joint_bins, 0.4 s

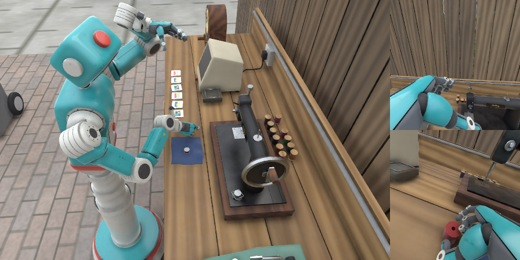R joints 36 -1 -60 93 -4 -68 88, 356 126 20, 10 57 -82, 98 -17 0, 22, tips 10 8 72, 10 53 73, 4 29 49, -7 26 43, -14 25 39. L joints 108 40 -31 124 67 -112 111, 318 96 419, 51 -63 -58, -84 -52 -16, 63, tips 10 8 81, 14 -69 82, 3 -70 83, -8 -70 80, -19 -69 68. Torso joints 301. Camera 324 -684 820, 5 71 -71, 100 -7 -1

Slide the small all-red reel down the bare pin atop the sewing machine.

132 130 123 127 130 128 133 61 129 132 128 129 124 128 128 128 128 128 128 128 128 128 128 127 128 128 129 128 128 128 255 128 128 128 128 128 128 128 128 128 128 128 128 128 128 128 128
